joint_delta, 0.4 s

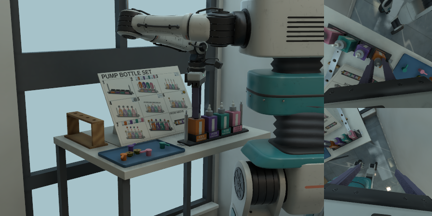R joints 149 47 -111 116 -45 97 -117, 315 -199 421, 0 0 -100, 0 -100 0, 128. L joints 96 58 -112 123 -96 74 -47, 367 241 112, 0 0 -100, -92 39 0, 29. Torso joints 397. Base. Camera -1168 563 465, 97 -12 -21, -12 -99 0

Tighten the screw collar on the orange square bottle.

L498500502500499501330471
